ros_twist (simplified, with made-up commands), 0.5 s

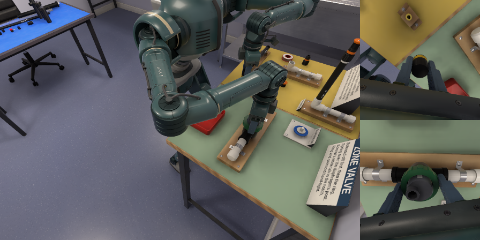R 419 -144 84, 0 0 -100, -28 96 0, 68. L 277 50 112, 0 0 -100, 59 -81 0, 29. Base. Camera 522 -623 638, -44 45 -77, 76 65 -6

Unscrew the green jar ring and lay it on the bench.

right_twist: {linear: {x: 0.000, y: 0.000, z: 0.003}, angular: {x: -0.02, y: 0.01, z: 2.07}}
right_gripper: {position: 0.058}
left_twist: {linear: {x: 0.000, y: 0.000, z: 0.000}, angular: {x: 0.00, y: 0.00, z: 0.00}}
left_gripper: {position: 0.000}
cmd_vel: {linear: {x: 0.000, y: 0.000}, angular: {z: 0.000}}
